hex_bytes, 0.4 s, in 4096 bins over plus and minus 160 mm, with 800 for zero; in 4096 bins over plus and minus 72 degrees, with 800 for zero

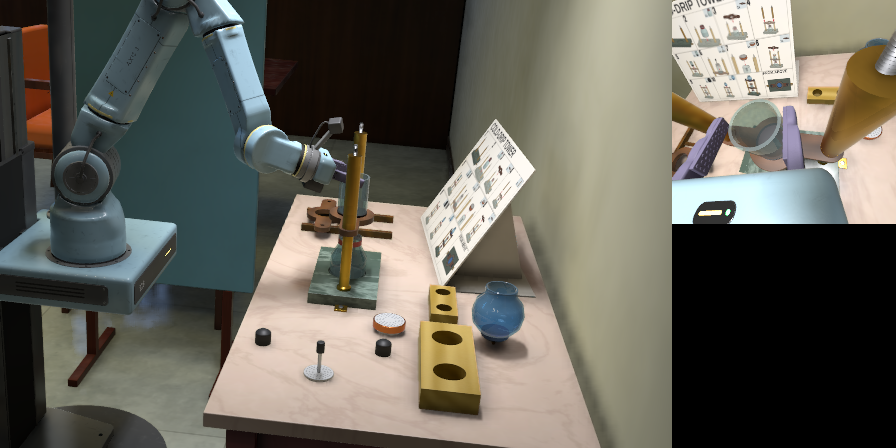R 75 480 1543, 93 32 16, 16 0 -99, 67. Camera 702, 3 35 94, 100 -7 0

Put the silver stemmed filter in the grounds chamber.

89081964B7F87807D212F
